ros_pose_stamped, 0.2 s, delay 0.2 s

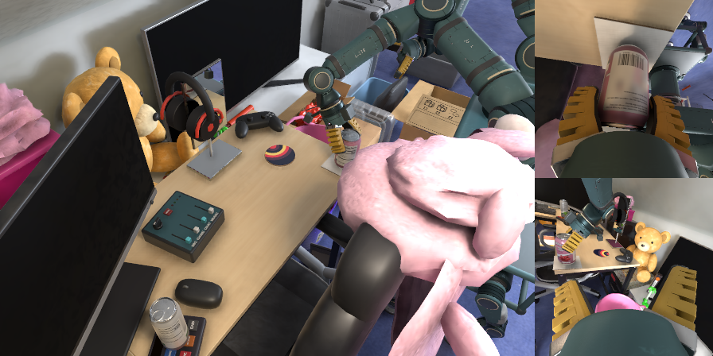R 455 -80 937, 58 81 -9, 76 -50 42, 87. L 431 240 839, -59 8 -80, -12 -99 -1, 62. Camera 183 1073 1586, 36 -58 -73, -85 -52 0
right_pose: {position: {x: 0.4554, y: -0.0799, z: 0.9371}, orientation: {x: -0.568, y: -0.471, z: -0.653, w: 0.169}}
right_gripper: {position: 0.0870}
left_pose: {position: {x: 0.4309, y: 0.2398, z: 0.8394}, orientation: {x: -0.947, y: 0.054, z: 0.315, w: 0.022}}
left_gripper: {position: 0.0616}

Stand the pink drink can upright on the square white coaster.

right_pose: {position: {x: 0.4553, y: -0.0799, z: 0.9370}, orientation: {x: -0.568, y: -0.471, z: -0.653, w: 0.169}}
left_pose: {position: {x: 0.4312, y: 0.2395, z: 0.8339}, orientation: {x: -0.949, y: 0.054, z: 0.311, w: 0.020}}
left_gripper: {position: 0.0842}
